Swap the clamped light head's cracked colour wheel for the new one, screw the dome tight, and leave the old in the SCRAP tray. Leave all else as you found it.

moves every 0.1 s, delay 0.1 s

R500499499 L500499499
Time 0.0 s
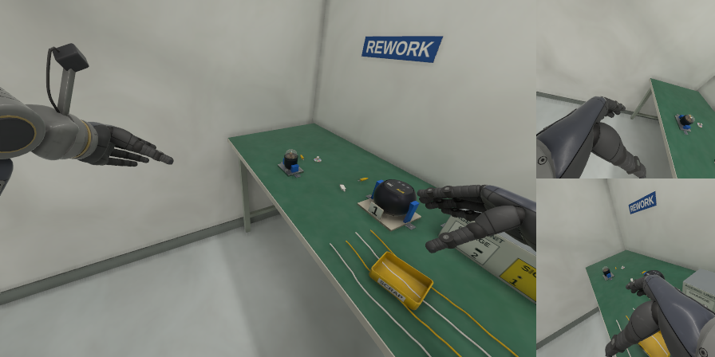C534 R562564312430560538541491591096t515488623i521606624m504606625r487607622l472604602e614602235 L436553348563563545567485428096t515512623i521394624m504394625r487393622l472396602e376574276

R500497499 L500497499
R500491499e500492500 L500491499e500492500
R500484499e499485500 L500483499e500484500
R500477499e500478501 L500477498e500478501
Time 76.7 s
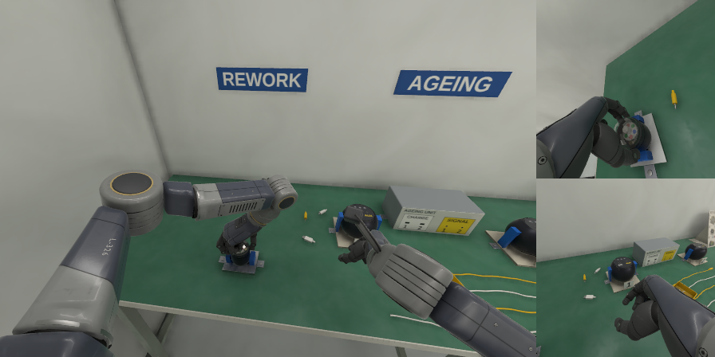C534 R542609328465585540575500566015t515526624i515568625m506543574r490540566l479539560e604602264 L473632350500600500599500512055t515489625i524419625m507420625r490460566l479461560e435562319

Lt503464492i499517498m499516496r500500497l501500497
L499499499500502500500r500500497l501499497
L499499500501518500500t503464491i498519497m500518496r500500497l501500497e500478498
L499499500501538500500r500500497l500500498e494460494
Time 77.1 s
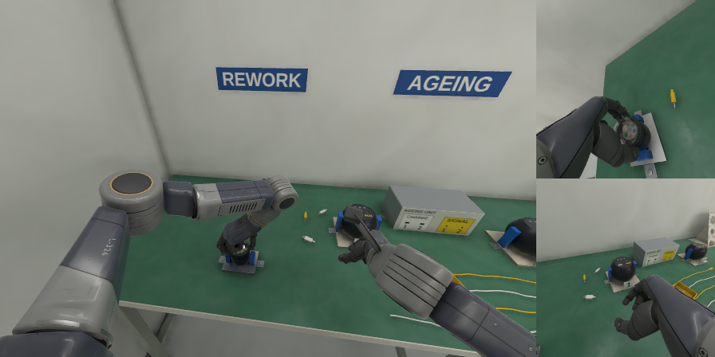C534 R542609328465585540575500566015t515526624i515568625m506543574r490540566l479539560e604602264 L473632350500600500600500508052t515487625i524419625m506421625r490460562l479460556e435562319

L499500500500549500500r500500497l500500498e485466492
L499500500499552500500
L499500500500552500500m500517495r500499497l500499498
L499500500500552500500
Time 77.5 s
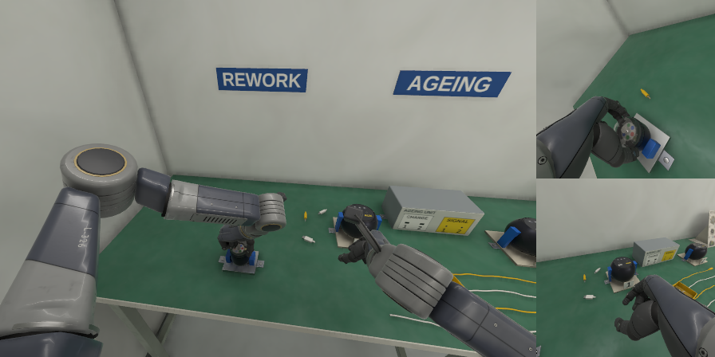C534 R542609328465585540575500566015t515526624i515568625m506543574r490540566l479539560e604602264 L473632350500600500579500439051t514487625i523420625m506421626r490460559l479460553e428549316

L500500499500552500500e460489482
L500500499500552499500r499499499l500499499e453499478
L500500499500550499500e450512476
L500500499500547499500e451521474
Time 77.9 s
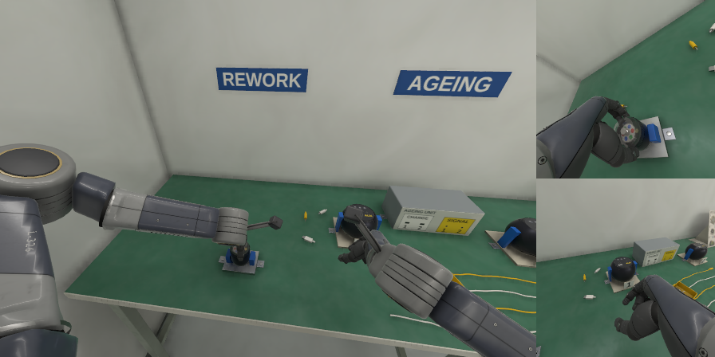C534 R542609328465585540575500566015t515526624i515568625m506543574r490540566l479539560e604602264 L473632350500600500513500401051t515487625i523420625m506421625r490459557l478459552e410545308

L500500499500542500500r500498499l500499499e463516477
L500500498500536500500e475513482
L500500498499533500500
L500500498499531499500
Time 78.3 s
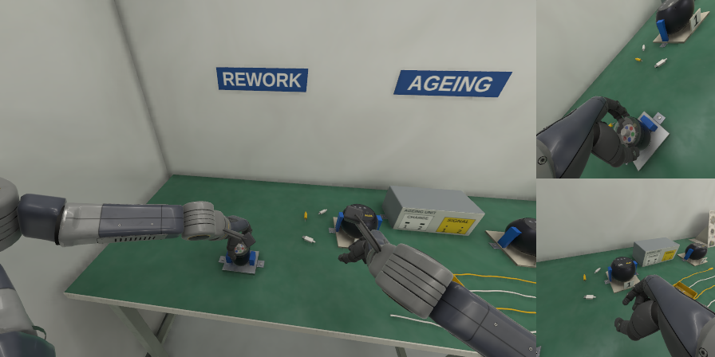C534 R542609328465585540575500566015t515526624i515568625m506543574r490540566l479539560e604602264 L473632350499600500454500411051t515486625i523419626m506420625r490457556l478458551e394551298

L500500498500529499500
L500500499500527500500e489524495
L500500499499527500500
L500500498498529500500
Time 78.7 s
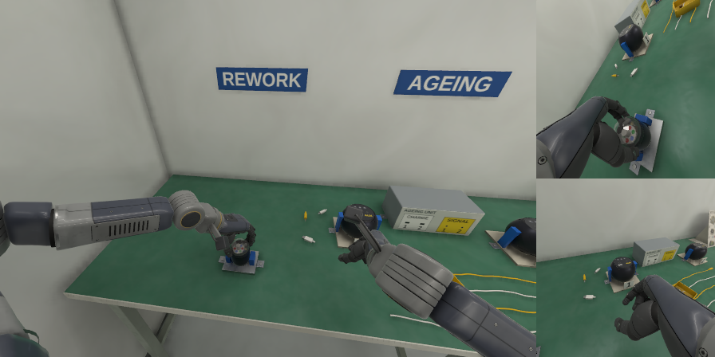C534 R542609328465585540575500566015t515526624i515568625m506543574r490540566l479539560e604602264 L473632350499600501421500439051t515486625i523419626m506420625r490457556l478458551e390555295

L500500498499534500500
L500500498499538500500
L500500498499543500500e520527518
L499501498499549500500e530515526
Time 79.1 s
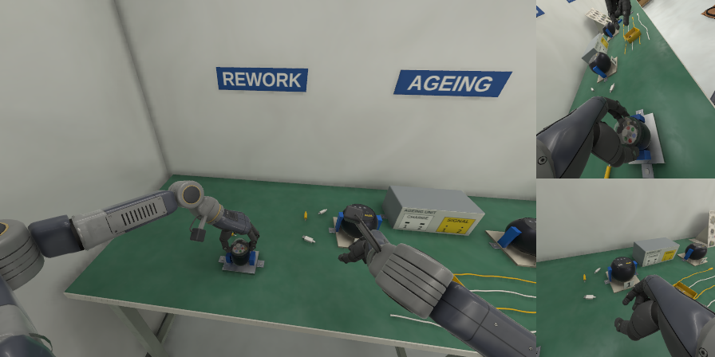C534 R542609328465585540575500566015t515526624i515568625m506543574r490540566l479539560e604602264 L473632350500600501401500487051t515486625i523419626m506420625r490457556l478458551e390571296

L499501497499552500500
L499500497499553500500e545501532
L499500497499547501500
L499500497500539501500
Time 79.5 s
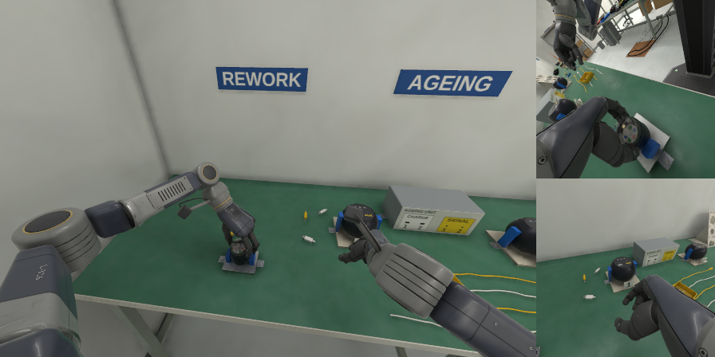C534 R542609328465585540575500566015t515526624i515568625m506543574r490540566l479539560e604602264 L473632350501600500419500559051t516486625i523419626m505421625r490457556l478458551e404575308

L499500497500530501500
L498500497499522501500t496465491
L497500496499514501500t491464490m502515496e516495507
L496500496t487465490m503514496
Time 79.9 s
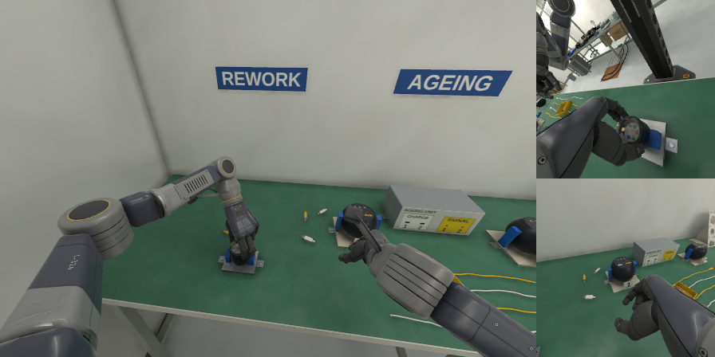C534 R542609328465585540575500566015t515526624i515568625m506543574r490540566l479539560e603602264 L473632350501600500447500585050t526486624i521419625m503423625r490457556l478458551e416574314

Lt485465490
Lt484465490i501520496
Rt500499500i500502500 L496500496499504501500t489467491i500518497m502513496
Rt500490500i500510500 Lt495486498i501508499m502506499
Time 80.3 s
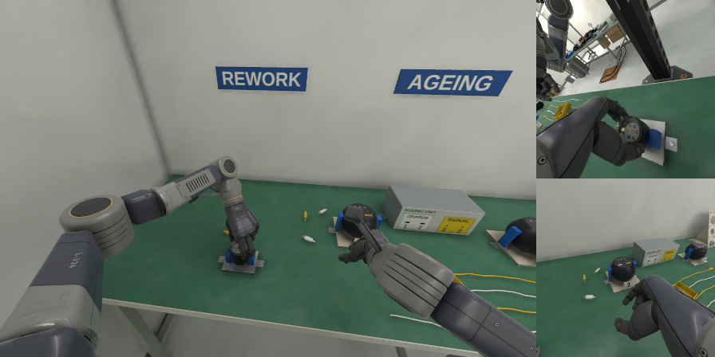C534 R542609328465585540575500566015t515526624i515568625m506543574r490540566l479539560e603602264 L473632350501600500448500585050t526486624i521419625m503423625r490457556l478458551e417573314

Lt500501500i500499500m501500500
Lt500502500i500498500m501498500
Lt499503500i500497500m500497500
Lt500503500i500496500m500497500
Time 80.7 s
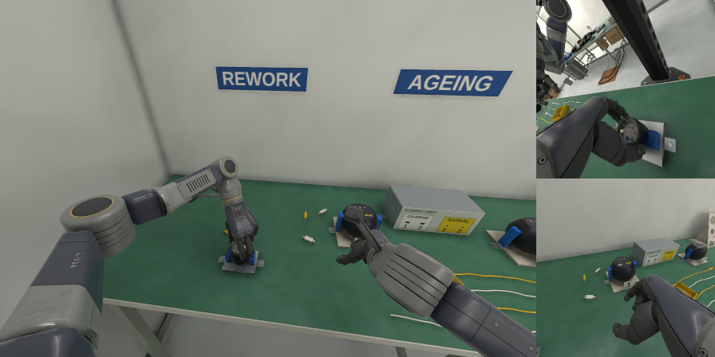C534 R542609328465585540575500566029t515516624i515577625m506543574r490540566l479539560e604602264 L473632350500600500450500586054t526488624i521418625m503420625r490457556l478458551e418573315

Lt497509500i500491500m501491500r500501502l500501501
Lt493509500i501492500m502488499r500502506l501503503
Lt492506500i502496500m503492500r500501505l501502506
Lt493502500i502500500m502497500r500501503l500501504
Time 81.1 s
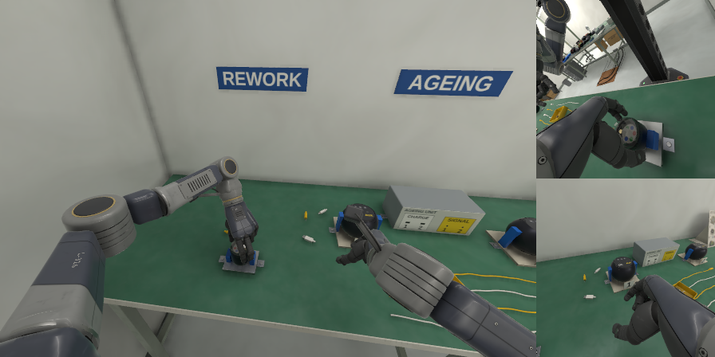C534 R542609328465585540575500566029t515516624i515577625m506543574r490540566l479539560e604602264 L473632350500600499451500587073t521497624i522409625m504410625r490459560l478460553e419573315

Lr500502504l500500502
L500489499m501501500l500500502
L500475499r500501503
L497463497501497500500t499499500
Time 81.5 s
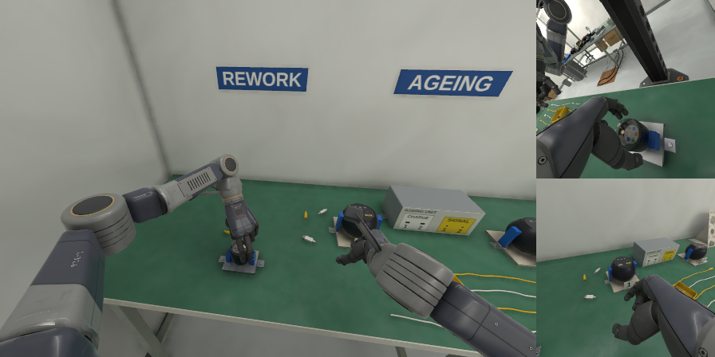C534 R542609328465585540575500566029t515516624i515577625m506543574r490540566l479539560e604602264 L473629350500600499451500587074t516498624i524409625m506409625r490461564l478460557e419572315

L492456495501494500500r500499501l500500502e486480496
L485463493500489500500r500499501e478482490
L479478490499485500500l501500501e471490486
L476488488499482500500e467496482
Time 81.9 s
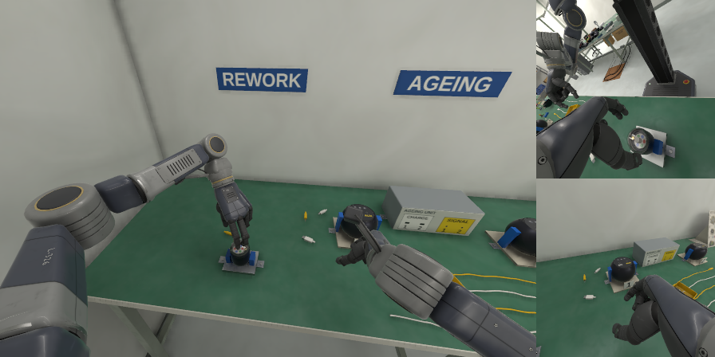C534 R542609328465585540575500566029t515516624i515577625m506543574r490540566l479539560e604602264 L468613348500600500440500580073t515497624i524409625m506409625r490460566l478460559e412565313

L476489488500481500500l501501501
L477489488500481500500
L477488488500482500500
L480490490500485500500
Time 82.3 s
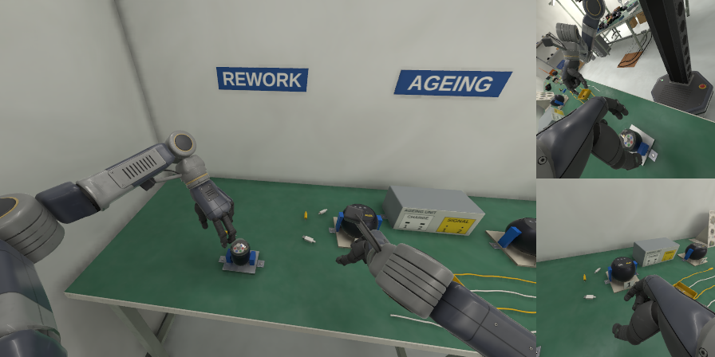C534 R542609328465585540575500566029t515516624i515577625m506543574r490540566l479539560e604602264 L458609343500600500420500560073t515497624i524409625m506409625r490460566l479461560e397563303

L485493493500488499500e482495481
L491496495500493500500e490497489
Le498499498
L500499499500500500500
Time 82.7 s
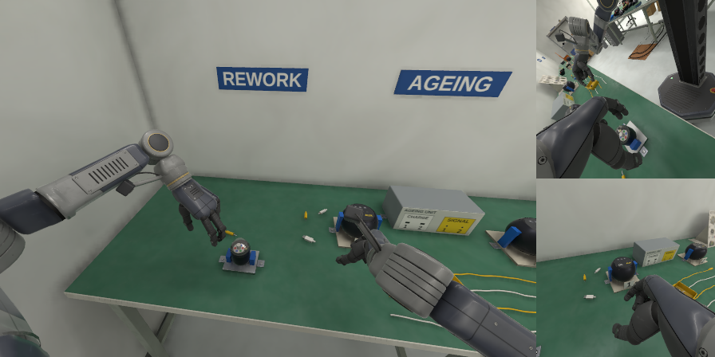C534 R542609328465585540575500566029t515516624i515577625m506543574r490540566l479539560e604602264 L452606341500600500412500548073t515497624i524409625m506409625r490460566l479461560e388562295

hold
hold
hold
hold
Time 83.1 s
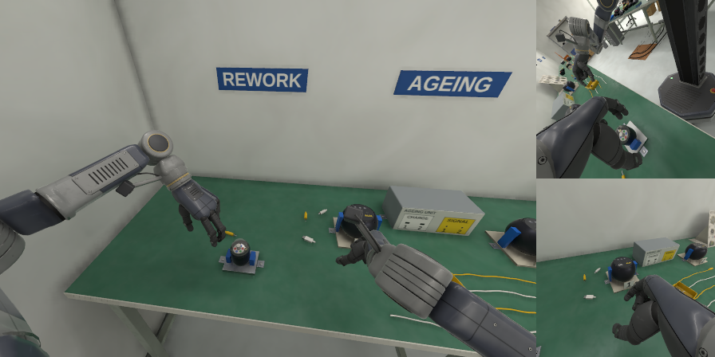C534 R542609328465585540575500566029t515516624i515577625m506543574r490540566l479539560e604602264 L452606341500600500412500548073t515497624i524409625m506409625r490460566l479461560e388562294

hold
hold
hold
hold
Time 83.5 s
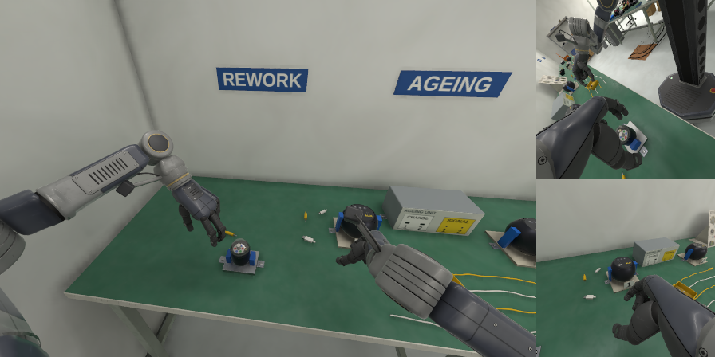C534 R542609328465585540575500566029t515516624i515577625m506543574r490540566l479539560e604602264 L452606341500600500412500548073t515497624i524409625m506409625r490460566l479461560e388562294

done
